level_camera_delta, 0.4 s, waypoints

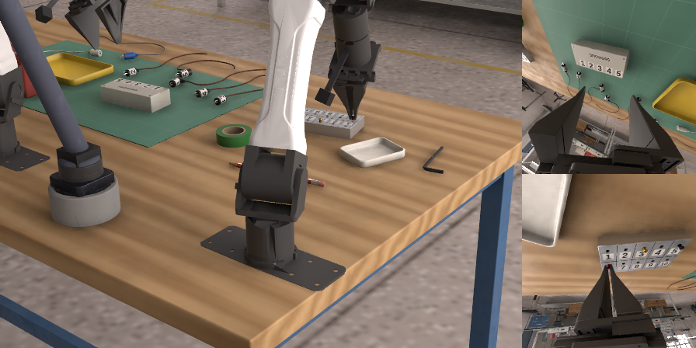R 144 545 1423, 13 92 38, -95 0 32, 5. L -315 460 1627, 47 88 7, -69 31 66, 75. Camera 1398, -1 42 91, 100 3 0

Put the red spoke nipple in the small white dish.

R500495500500500500495
